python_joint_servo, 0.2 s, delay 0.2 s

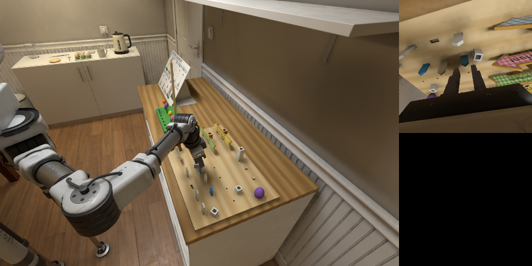R joints 62 96 -91 109 84 -76 48, 769 -64 904, 26 0 -97, 0 100 0, 27. Torso joints 620. Base. Camera 561 -578 1498, 29 73 -62, 93 -37 1
arm.servo_j([1.088, 1.674, -1.595, 1.904, 1.464, -1.335, 0.838])
arm.gripper.move(0.027)
torso.move(0.620)
base.move(0.000, 0.000, 0.000)

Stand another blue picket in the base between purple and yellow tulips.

arm.servo_j([1.082, 1.639, -1.647, 1.905, 1.408, -1.300, 0.862])
torso.move(0.621)
